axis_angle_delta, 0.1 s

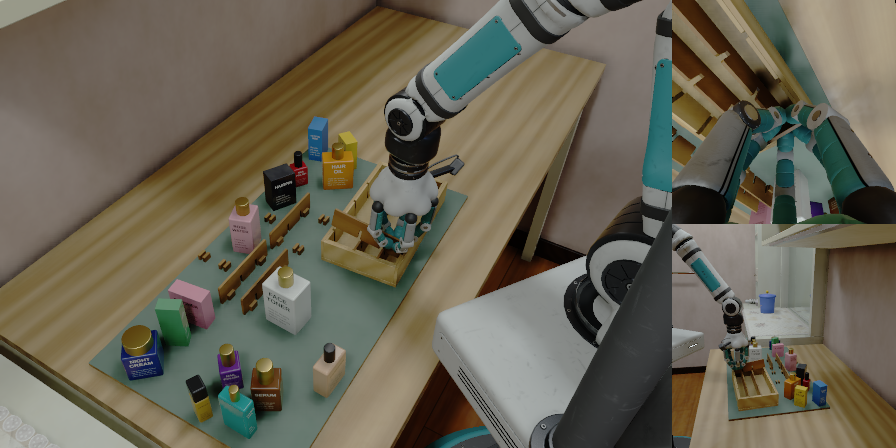R 387 139 843, 4 1 -100, -64 77 -2, 12, tips 0 -9 145, 11 -1 147, 7 15 147, -8 14 147, -11 -2 147. Base. Camera -215 538 1545, 66 -31 -69, -42 -91 1

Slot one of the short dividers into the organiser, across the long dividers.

position: 0.0 0.1 -0.2; rotation: -0.63 0.77 0.00 1.2; gripper: 0.0; thumb: 0.0 0.2 -0.1; index: -0.3 0.4 -0.3; middle: -0.1 -0.6 -0.3; ring: 0.2 -0.6 -0.2; little: 0.3 0.4 -0.2
base: 0.0 0.0 0.0
